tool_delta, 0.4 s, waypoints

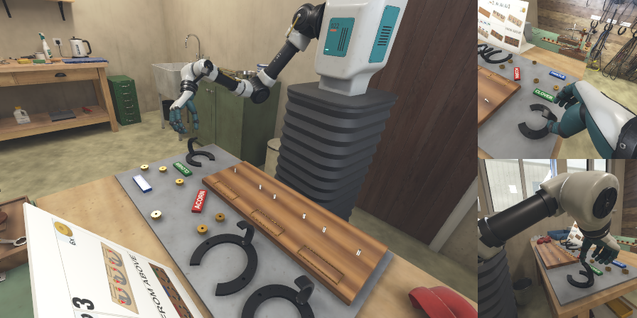R -165 326 784, 35 88 -31, -67 0 -74, 39, tips 15 20 124, 21 73 126, 4 74 125, -12 74 122, -27 75 110. Base. Camera 447, 2 50 87, 100 -5 0

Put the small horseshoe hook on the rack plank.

R498499504500500500496t500502500i500498500m500498500r500498500l500499500
